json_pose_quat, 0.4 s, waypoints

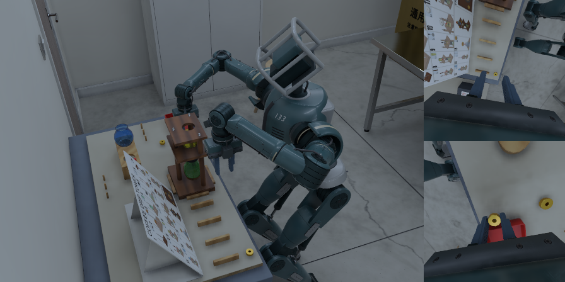R 389 -341 63, 0 0 -100, 100 1 0, 25. L 401 240 314, 0 1 -100, -100 -2 0, 36. Base. Camera 717 1250 1252, -21 -76 -61, -95 30 -5
{"right": {"position": [0.389, -0.341, 0.063], "rotation": [0.001, -0.705, -0.709, 0.000], "gripper": 0.025}, "left": {"position": [0.401, 0.240, 0.314], "rotation": [0.006, -0.713, 0.701, 0.003], "gripper": 0.036}, "base": [0.000, 0.000, 0.000]}

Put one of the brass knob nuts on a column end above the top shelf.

{"right": {"position": [0.411, -0.263, 0.200], "rotation": [0.000, -0.617, -0.787, -0.001], "gripper": 0.021}}
